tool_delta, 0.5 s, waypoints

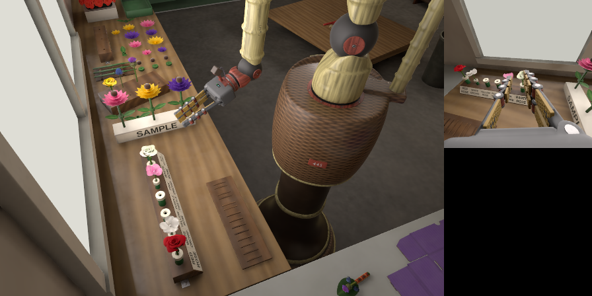R -121 670 758, -78 34 -53, -56 0 83, 28. Base. Camera 1772, 0 73 68, 100 0 0

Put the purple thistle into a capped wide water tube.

R508698435476494510500 B500500500
